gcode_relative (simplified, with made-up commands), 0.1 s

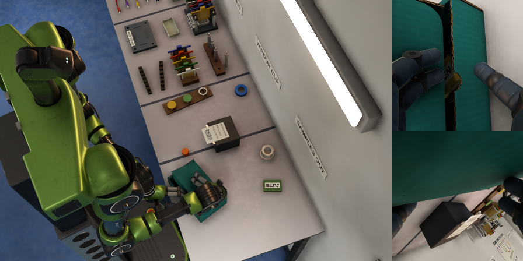R 396 -101 951, 6 71 -70, -65 56 51, 89, tips 0 -53 145, 12 55 146, -12 52 147. L 269 -123 935, 70 -46 -55, -62 1 -79, 32, tips 0 26 145, 12 -25 147, -12 -21 146. Base. Camera 113 -737 2707, 18 43 -88, 89 -46 -5

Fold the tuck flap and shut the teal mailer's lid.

T1 G91 G1 X-0.4 Y0.3 Z-1.6 A-0.2 B-2.3 C0.0 S86.2
T2 G91 G1 X-6.9 Y0.1 Z3.4 A0.0 B0.0 C0.0 S36.8
T2 M100 (middle) 0.0 -1.4 -0.3
